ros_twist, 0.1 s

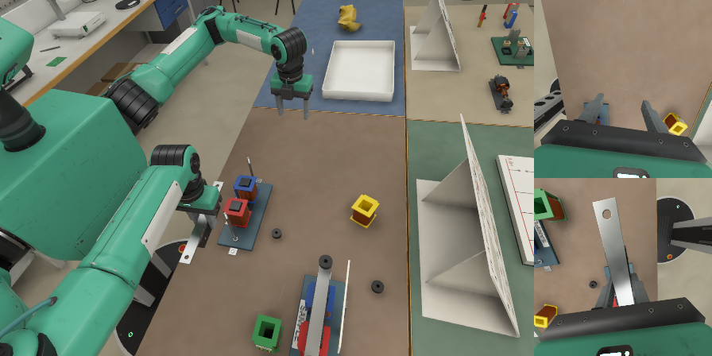R 372 57 989, -1 -1 -100, -99 -15 1, 30. L 455 470 1013, 0 0 -100, 100 0 0, 70. Base. Camera 730 -217 1590, -34 56 -76, 92 38 -13

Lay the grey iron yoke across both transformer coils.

right_twist: {linear: {x: 0.009, y: 0.248, z: 0.059}, angular: {x: 0.01, y: -0.02, z: -0.03}}
right_gripper: {position: 0.019}
left_twist: {linear: {x: 0.000, y: 0.000, z: 0.000}, angular: {x: 0.00, y: 0.00, z: 0.00}}
left_gripper: {position: 0.070}
cmd_vel: {linear: {x: 0.000, y: 0.000}, angular: {z: 0.00}}
